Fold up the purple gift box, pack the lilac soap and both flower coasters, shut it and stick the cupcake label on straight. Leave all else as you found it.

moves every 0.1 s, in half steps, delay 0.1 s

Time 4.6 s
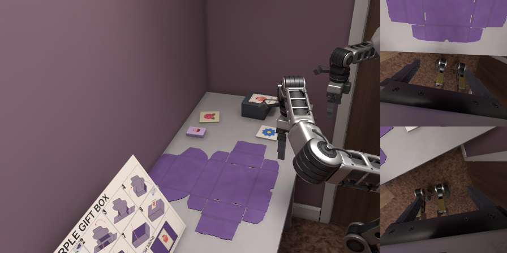C534 R623704567500600500552500585110e684660604 L565691494500600500552500585110e564647423

hold
B501500504
B504500515
B508500529
R497500499 B511500542
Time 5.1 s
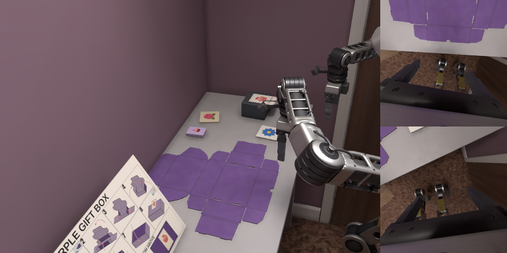C534 R620704566500600500549500587110e681660605 L564691491500600500549500587110e565647421

L499500498 B514501553
B516501563
R497500499 B518501569
L499500498 B519501572
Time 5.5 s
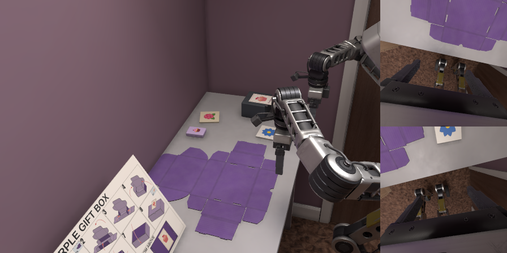C534 R603704560500600500536500593110e656660607 L558691478500600500536500593110e570647408

B519501572
B518501568
B516501562
B514501554
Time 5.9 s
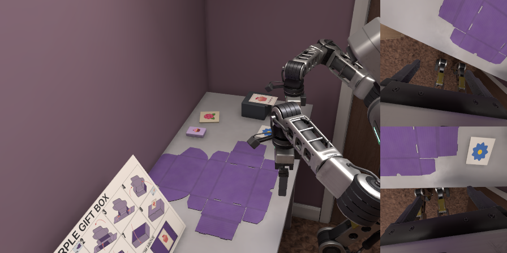C534 R576704545500600500513500599110e620660605 L553691455500600500513500599110e580647391

B511501543
L501500502 B507501530
R503500501 B504500516
R503500503 L499500503 B504500500
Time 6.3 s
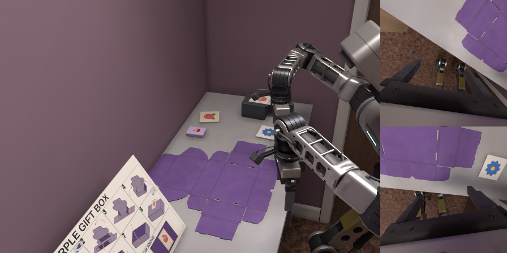C534 R565704535500600500501500600110e599660599 L553691443500600500501500600110e588647381

L499500503 B509500483
B519499465
B529499451
R499502503 L495502504 B535498441
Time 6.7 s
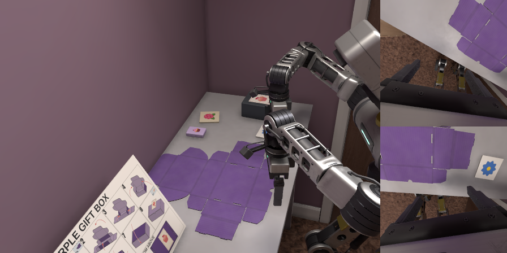C534 R564704541500600500508500600110e600660601 L544691450500600500508500600110e579647385

B538498436
R501500502 B537498437
B533498444
B525499456
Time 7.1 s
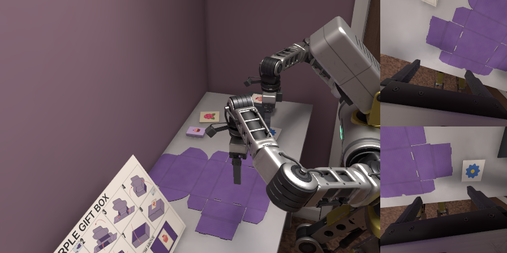C534 R560704559500600500527500596110e608660610 L523691473500600500527500596110e546647402

B516499471
R501498497 L503498497 B506500488
hold
hold
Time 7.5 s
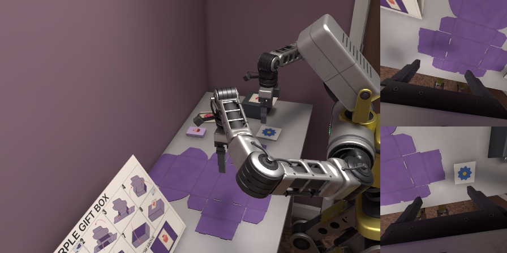C534 R560704566500600500534500594110e612660615 L517691483500600500534500594110e530647413

hold
hold
hold
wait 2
L495502504501502502500
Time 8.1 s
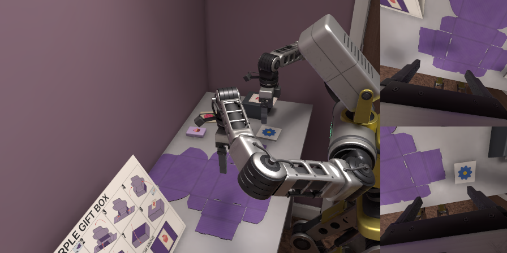C534 R560704565500600500533500594110e612660614 L517691482500600500533500594110e531647412

L488504509504506505500
L482506514507510508500
L474508517509512512500e500500500
L466510524510516515500e500498500
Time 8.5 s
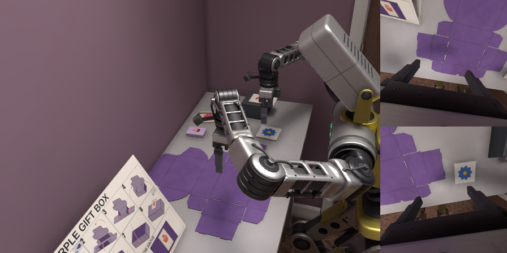C534 R560704565500600500533500594110e612660614 L515692484497600503537499593110e531648413

L458510530513522521500e499500503
L449512533514528525500e498504501
L444508537514532529500e498504501
L439504541513536533500e498504501
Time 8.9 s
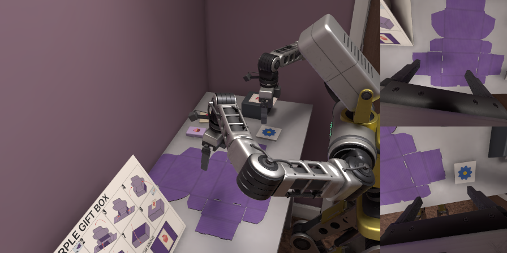C534 R560704565500600500533500594110e612660614 L504694491481597516555497583110e530648413

L433500544512542541500e496506501
L432496546509546546500e496506501
L434492550507552551500e498506501
L437484553504558559500e497508499
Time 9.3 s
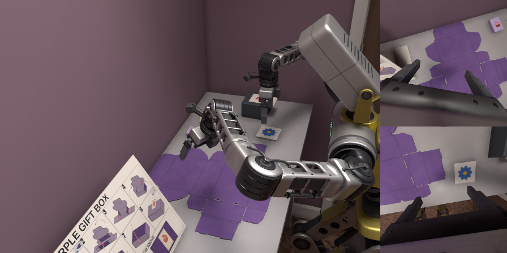C534 R560704565500600500533500594110e612660614 L490694502460586533578513561110e530649413

L441478553500562565500e496508501
L453476555495564569500e496508501
L464474557491568575500e496508501
L480472559487572581500e496508501
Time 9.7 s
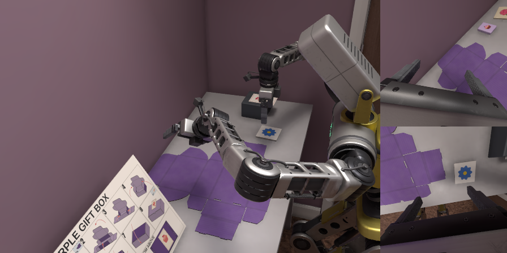C534 R560704565500600500533500594110e612660614 L478690514445562555581555520110e529651414

L499476558484574584500e496510500
L516480556480576590500
L531482550478578597500
L543484543477576599500
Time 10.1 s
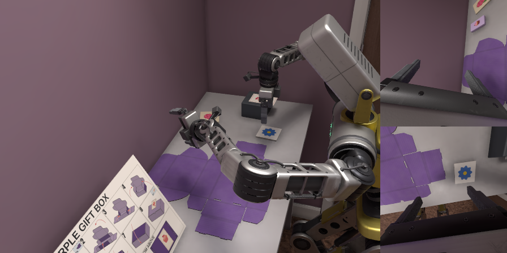C534 R560704565500600500533500594110e612660614 L478685525449539577537590479110e528652415

L547486533477568599500
L546484523479562599500
L546482514481562600500
L552488507481564600500
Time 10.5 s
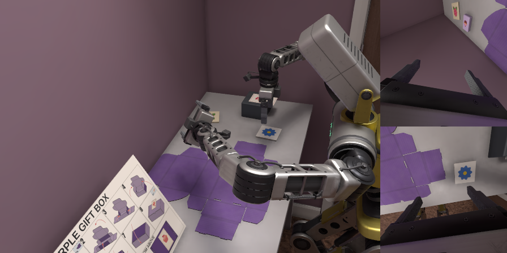C534 R560704565500600500533500594110e612660614 L488682532473523593451580466110e527654415

L558500501480566601500
L558516490478568603500
L554534474477570599500
L542548460475570594500e499504498
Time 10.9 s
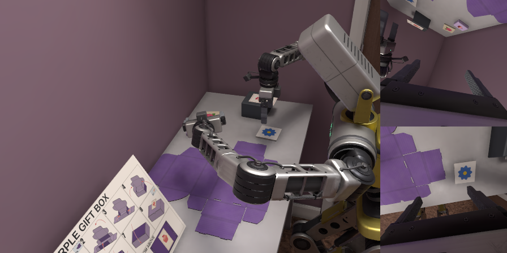C534 R560704566500600500533500594110e612660614 L500682532503529596401515499110e527654415

L530556450471570589500e499504498
L514562438468568582500e500502500
L500562429467566573500
L487558423466564565500e500500500
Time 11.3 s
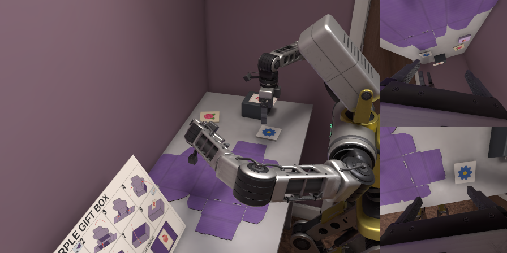C534 R560704566500600500533500594110e612660614 L507696519522561576432454557110e527654414

L477554419464560557500e498502501
L469546416464554551500
L465536417463548543500e502498499
L464526420463544536500e500502500
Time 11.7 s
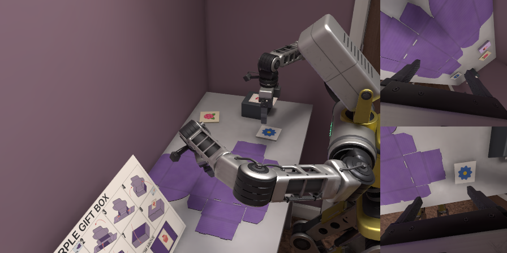C534 R560704565500600500533500594110e612660614 L501707501518587546486456589110e528654414

L464520424464540529500e500502500
L465512428468534523500
L469506437471528520500e500500500
L474502446474522515500
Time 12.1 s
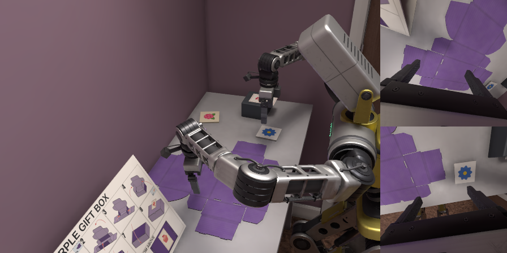C534 R560704565500600500533500594110e612660614 L493710485508598519520480596110e528654413

L477500453477518511500
L482498464482514509500e500500500
L488498475487510505500e499504498
L493500483493506503500
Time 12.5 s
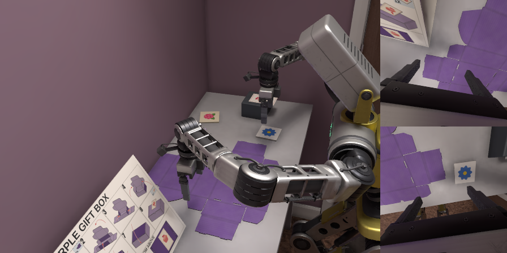C534 R560704566500600500533500594110e612660614 L489710475501600503534497594110e528654413

L497500493496502501500
hold
hold
hold
R496500500
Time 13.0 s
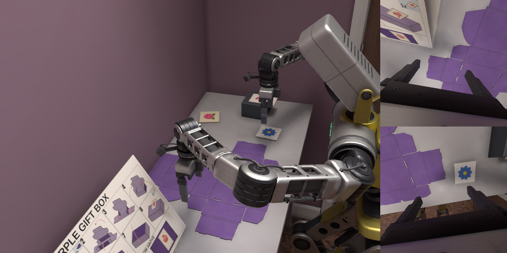C534 R560704565500600500533500594110e612660614 L488710474500600500535500594110e528654413

R489502500500498504500
R478502500500494511500
R468502500500492515500
R459502499497488520500e502498499
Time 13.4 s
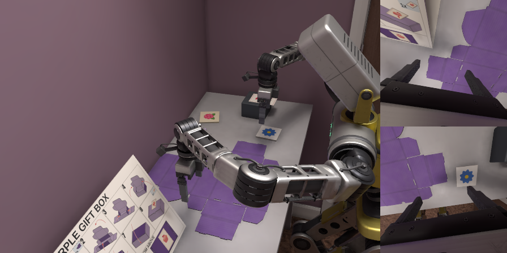C534 R556704565495600500531502595110e611660614 L488710474500600500535500594110e528654413

R448500499499486524500e502494499
R436496502500482528500e500496500
R428494503502478533500e499496498
R422490503507474538500e500498500
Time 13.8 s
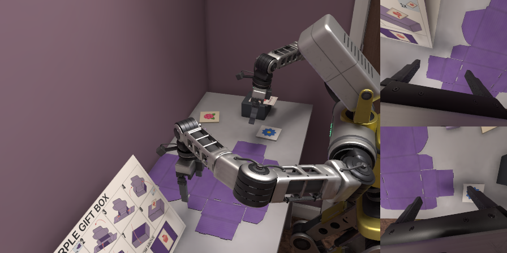C534 R544704566476597497518507598110e611659614 L488710474500600500535500594110e528654413

R415482503511470543500e497500499
R409474504514466546500e497498499
R407466504518462551500e497500499
R408456502523458553500e500498500
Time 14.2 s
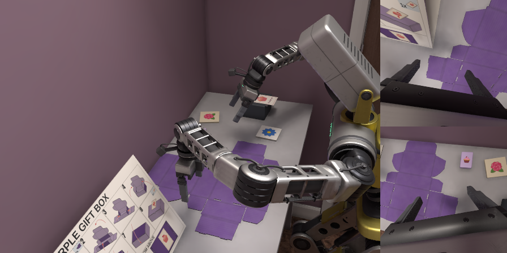C534 R525700567446584496492499600110e610659614 L488710474500600500535500594110e528654413

R413448498530456555500e497498499
R419440491538452558500e497498499
R428436486545448560500e497498499
R440434479552446561500e497498499
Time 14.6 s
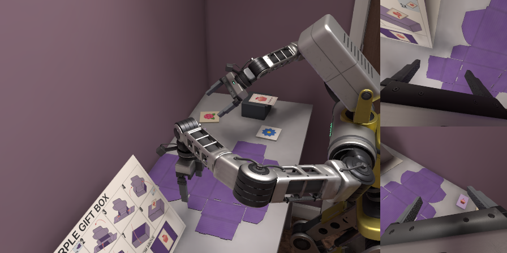C534 R506688566418557490465466587110e610658613 L488710474500600500535500594110e528654413

R453434467559444563500e497498499
R467434455567442566500e495498498
R482438443577438569500e492498497
R497442428586436571500
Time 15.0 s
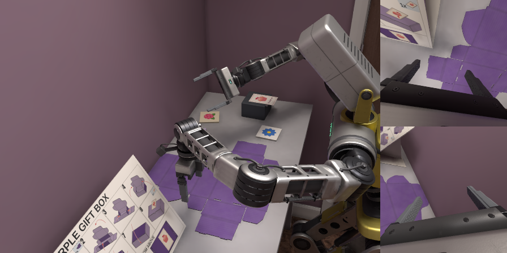C534 R497674557408523470465415540110e609658613 L488710474500600500535500594110e528654413

R513452418595434577500
R526470412601434581500
R537492414601436582500
R545514422599434581500
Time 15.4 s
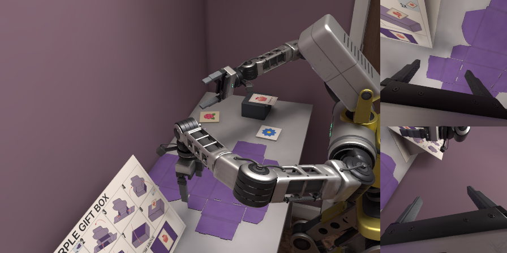C534 R500665539424508436521409464110e605656611 L488710474500600500535500594110e528654413

R550536435595434578500e476496488
R553556453592432575500e477490485
R550570474591432572500
R546582492586430565500
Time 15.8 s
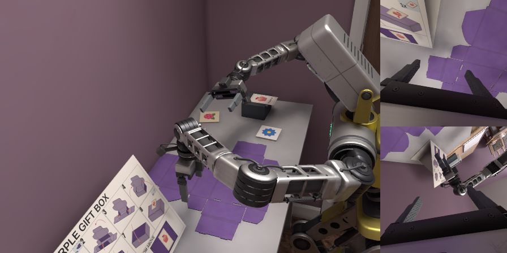C534 R511674527454528416583479448110e600655608 L488710474500600500535500594110e528654413

R541586512583430558500
R534586532578430551500
R527580547573432542500
R521572558569434533500e482496488
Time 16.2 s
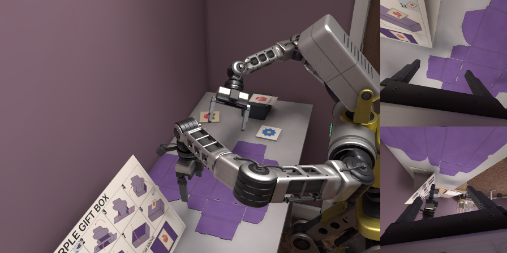C534 R518691529476560424595532495110e595653605 L488710474500600500535500594110e528654413

R516562567564438526500e480500488
R511552571559442520500e483500490
R507538572555448513500e484496487
R505528571549454509500e489494489
